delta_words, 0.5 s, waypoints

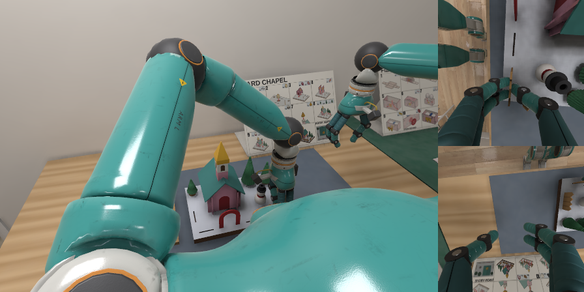R 362 407 598, 0 100 0, -98 0 -20, 42, tips 0 -30 145, 12 29 147, -12 29 147. L 151 535 463, 1 100 -5, -25 5 97, 0, tips 0 7 145, 12 -8 147, -12 -8 146. Base. Camera 1429, -1 58 82, 100 3 0

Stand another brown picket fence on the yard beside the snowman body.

R right 0 open 1t500500500i500500500m500500500 L down 14 tipaway 0t500485493i500511495m500511496
